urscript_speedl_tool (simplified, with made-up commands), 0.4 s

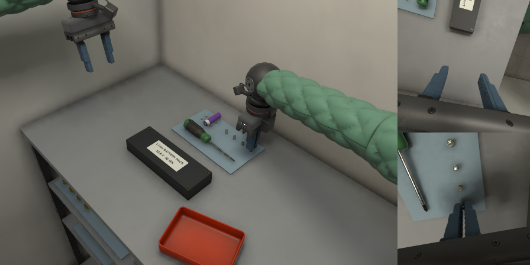R 172 667 700, 0 100 0, 70 0 72, 6. L -234 470 779, 15 98 -13, -70 1 -72, 52. Base. Camera 698, 2 67 74, 100 -4 0

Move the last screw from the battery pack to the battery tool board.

right: speedl(in_tool([-0.001, -0.001, 0.001, 0.00, 0.00, 0.00]), a=5)
right: rq_move(207)
left: speedl(in_tool([0.000, 0.000, 0.000, 0.00, 0.00, 0.00]), a=5)
left: rq_move(134)
set_base([0.000, 0.000, 0.000])
